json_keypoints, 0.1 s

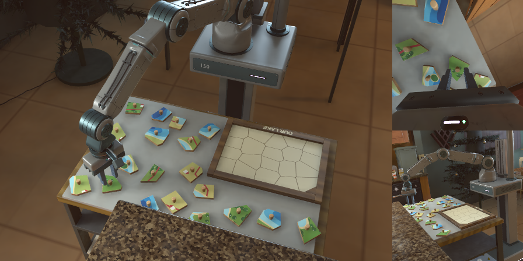R 717 -194 840, 0 0 -100, 90 -44 0, 30. Base. Camera 1380 306 1864, -66 -22 -72, -32 95 0
{"arm": {"points": [717.0, -194.4, 960.5, 694.8, -183.3, 840.4, 739.9, -205.5, 840.6]}, "base": [0.0, 0.0, 0.000]}

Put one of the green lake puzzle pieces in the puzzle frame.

{"arm": {"points": [717.2, -194.6, 957.9, 695.0, -183.7, 837.9, 740.0, -205.9, 838.0]}, "base": [0.1, 0.0, 0.000]}
